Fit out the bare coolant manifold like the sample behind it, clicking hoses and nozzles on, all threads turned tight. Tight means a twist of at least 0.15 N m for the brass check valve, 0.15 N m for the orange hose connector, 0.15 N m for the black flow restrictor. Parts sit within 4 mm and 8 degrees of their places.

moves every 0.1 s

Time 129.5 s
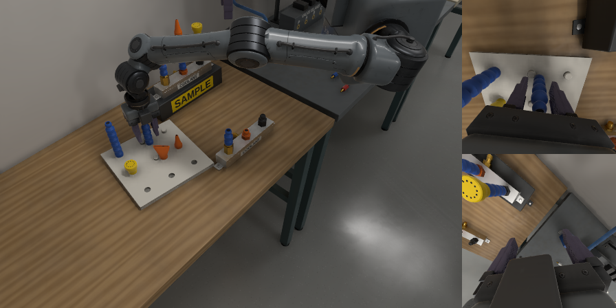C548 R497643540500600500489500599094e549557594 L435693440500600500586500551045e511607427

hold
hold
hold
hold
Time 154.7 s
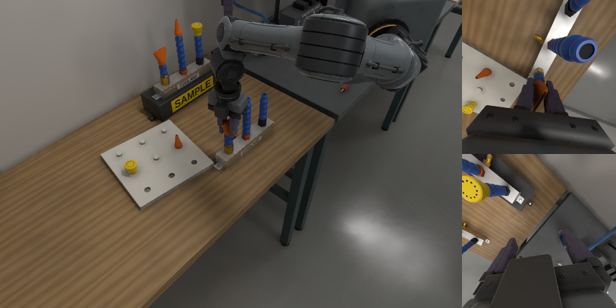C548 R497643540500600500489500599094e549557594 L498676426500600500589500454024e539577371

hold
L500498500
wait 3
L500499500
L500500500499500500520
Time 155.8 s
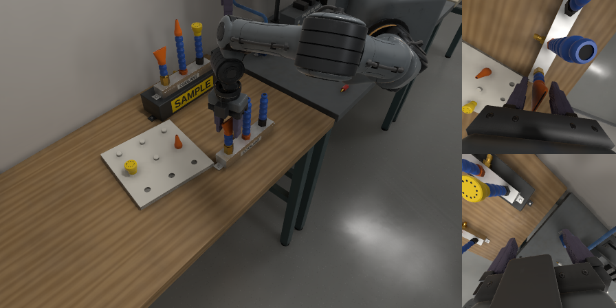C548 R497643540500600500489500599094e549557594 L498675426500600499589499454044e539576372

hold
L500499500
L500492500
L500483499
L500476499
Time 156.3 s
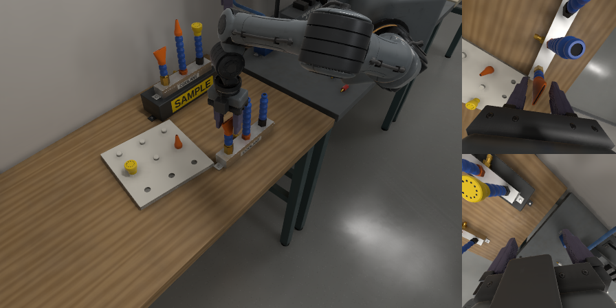C548 R497643541500600500489500599094e549557594 L498670425500600499589500454044e540575371

L499474500501499499500
L493475499502494499500
L484478498504488499510
L469488495507477498500
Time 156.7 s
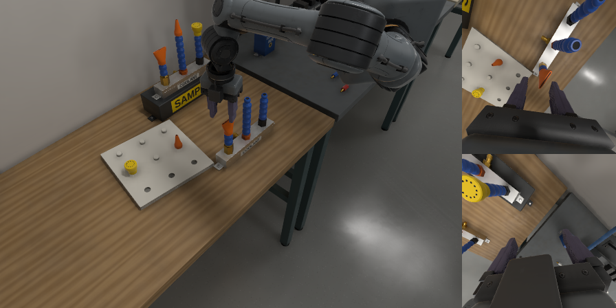C548 R497643540500600500489500599094e549557594 L492660425501600504594500467044e543572371

L455499493511466497500e490515498
L446507492514460499500e489522494
L442512490514457501500
L441516489514457504500
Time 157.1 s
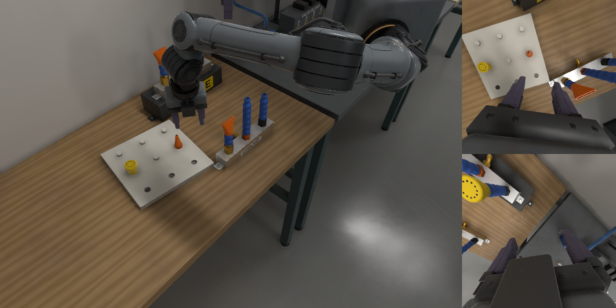C548 R497643540500600500489500599094e549557594 L468663421494597524596499528054e538581369

L440519489513457507500
L440521489512458509500
L441522488511459510500
L444524487508461511500
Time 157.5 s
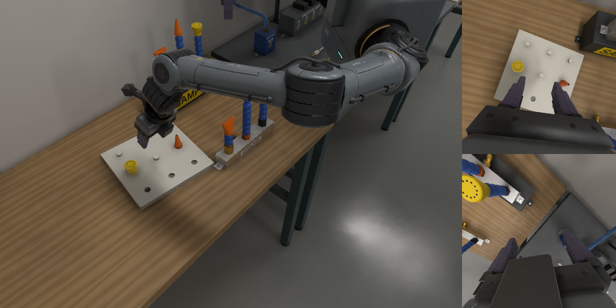C548 R497643540500600500489500599094e549557594 L442673416465590527560499580054e534595366

L450525488506465511500
L460524490504471510500e488520508
L471523492502478508500
L482517496501488506500
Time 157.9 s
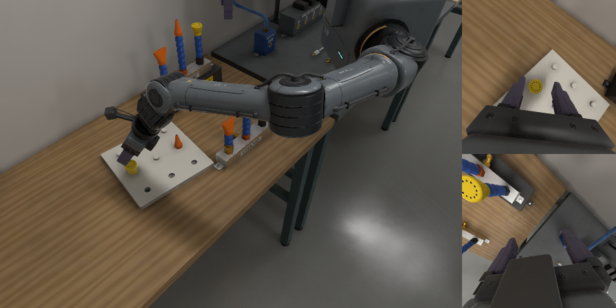C548 R497643541500600500489500599094e549557594 L426683412446583514525500597054e528605369

L492513498500495503500
L497507500500498501500
L499503501500499501500
hold
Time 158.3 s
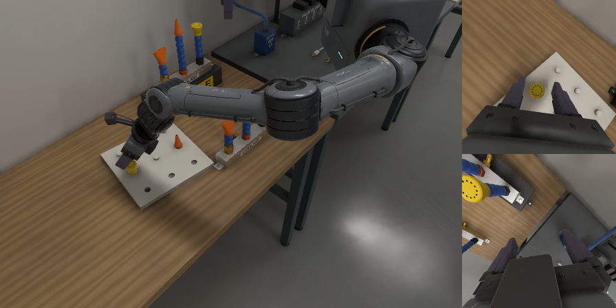C548 R497643541500600500489500599094e549557594 L425686411444582513522500598054e527607370

hold
hold
L500507500
L500514500
L501520500
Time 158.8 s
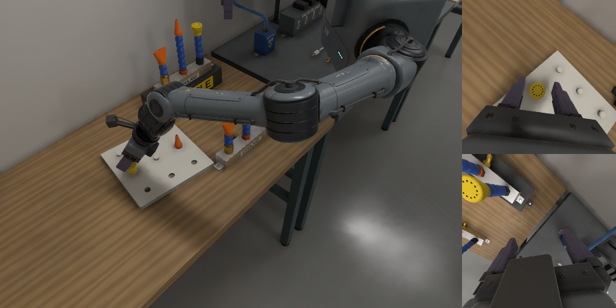C548 R497643540500600500489500599094e549557594 L425689411444582512522500598054e527609370

L501521500
L500517500
L500511500
L500505500
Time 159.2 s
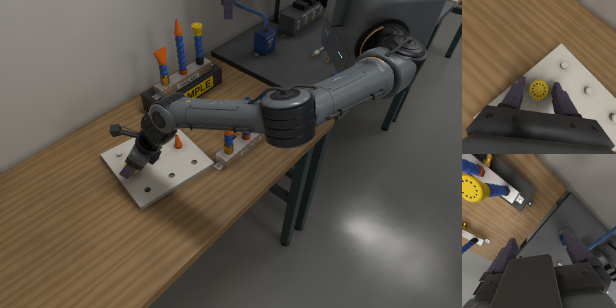C548 R497643541500600500489500599094e549557594 L425696411444582513522500598054e526613371

L500502500
hold
L500500500500500500470
hold
hold
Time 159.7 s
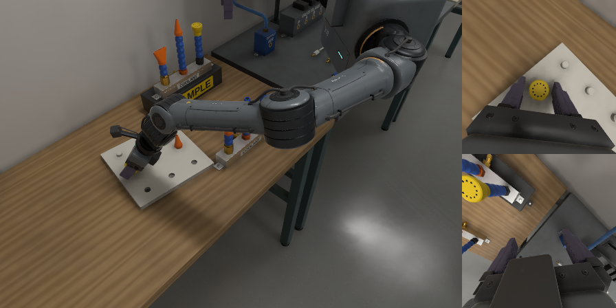C548 R497643540500600500489500599094e549557594 L425697411444582512522500598054e526613371

hold
hold
hold
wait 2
L500493501
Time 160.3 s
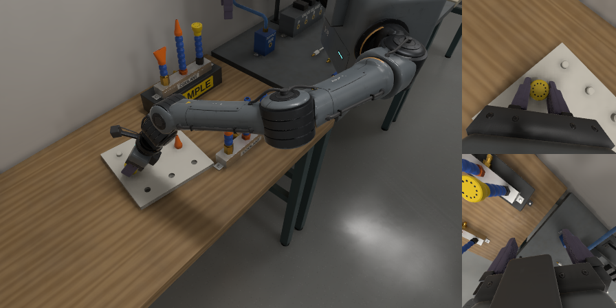C548 R497643540500600500489500599094e549557594 L425697411444582512522500598035e526613371

L502485503500501500500
L508481510500506500500
L516480520500513500500
L528477531500521500500
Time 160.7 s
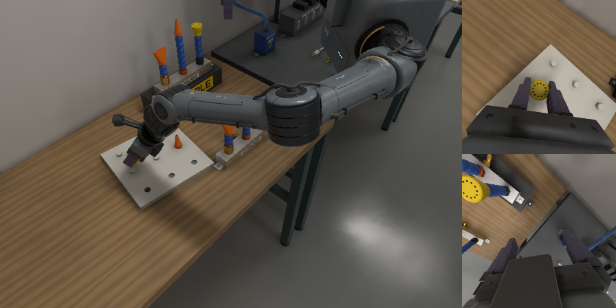C548 R497643540500600500489500599094e549557594 L429689416445582518532500595035e529609368

L537474538500528499500e514482487
L543474539500531499500e515480488
L547475538500532500500
L551476536500533500500
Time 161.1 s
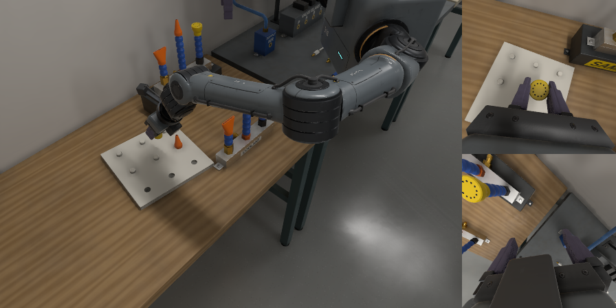C548 R497643540500600500489500599094e549557594 L447678433458582540570501572035e535601363

L553476535500534499500
L555476532501534499500
L556477528501534499500e509484497
L559479525500535499500e507482500
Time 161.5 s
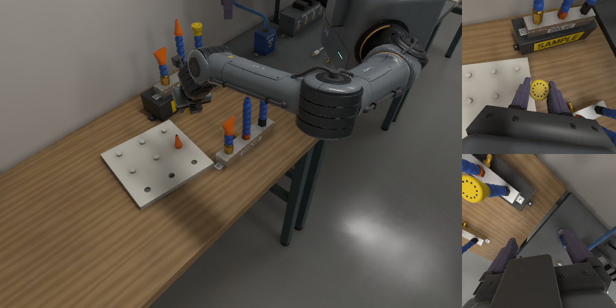C548 R497643541500600500489500599094e549557594 L469668445480582554594501534035e540595360

L560479522500535499500e505483502
L562481519500535499500e505483503
L563482515500535499500
L562485511500534499500
